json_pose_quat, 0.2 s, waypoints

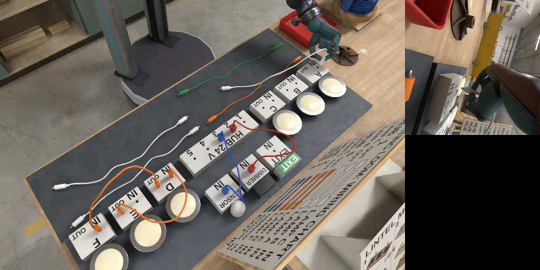R 798 -231 79, 27 -83 -49, 95 30 2, 0, tips 17 36 105, 20 56 103, 7 32 70, -8 28 67, -17 29 60. Base. Camera 752 -1006 769, -22 44 -87, 88 47 1
{"arm": {"position": [0.798, -0.231, 0.079], "rotation": [0.412, 0.514, 0.693, -0.291], "gripper": 0.000, "thumb": [0.017, 0.036, 0.105], "index": [0.020, 0.056, 0.103], "middle": [0.007, 0.032, 0.070], "ring": [-0.008, 0.028, 0.067], "little": [-0.017, 0.029, 0.060]}, "base": [0.000, 0.000, 0.000]}

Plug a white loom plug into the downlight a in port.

{"arm": {"position": [0.795, -0.228, 0.072], "rotation": [0.413, 0.516, 0.693, -0.288], "thumb": [0.020, 0.054, 0.093], "index": [0.023, 0.041, 0.092], "middle": [0.007, 0.032, 0.071], "ring": [-0.008, 0.028, 0.064], "little": [-0.016, 0.030, 0.063]}}
